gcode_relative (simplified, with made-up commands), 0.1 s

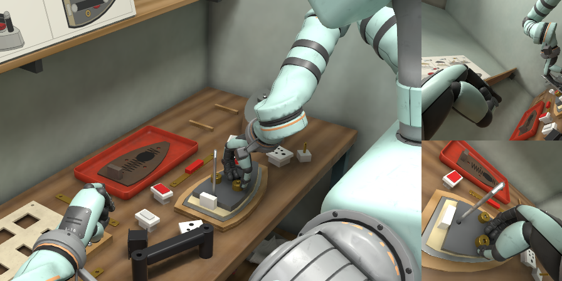R 432 -191 55, -1 -1 -100, 91 -41 -1, 23, tips 13 22 105, 20 57 105, 5 57 105. L 450 131 166, 33 -78 -53, -20 48 -85, 0, tips 18 -37 67, 15 -39 104, 5 -37 62. Base. Camera -43 596 650, 49 -72 -49, -82 -58 3

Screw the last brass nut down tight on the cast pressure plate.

T1 G91 G1 X-0.1 Y0.9 Z-0.1 A0.0 B0.0 C12.1 S22.1
